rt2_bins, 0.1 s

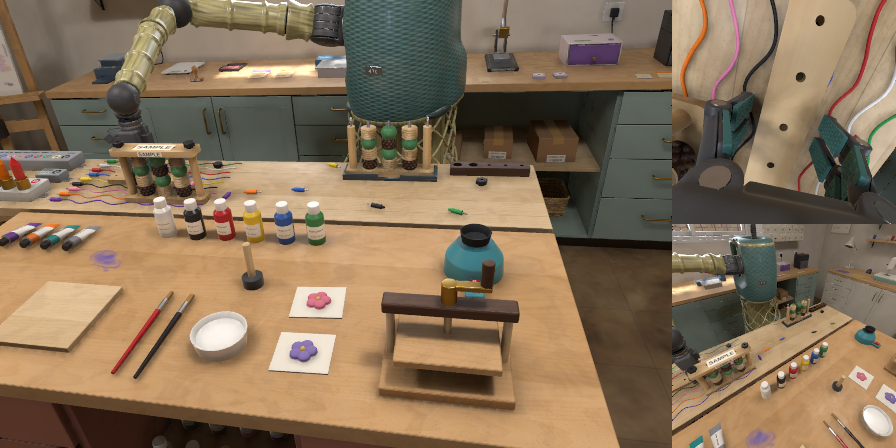R 779 -504 863, 0 0 -100, -96 -26 0, 78. Base. Camera 1735 662 1467, -75 -42 -51, -44 89 -7

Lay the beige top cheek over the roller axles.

0 128 128 128 128 128 128 78 128 128 128
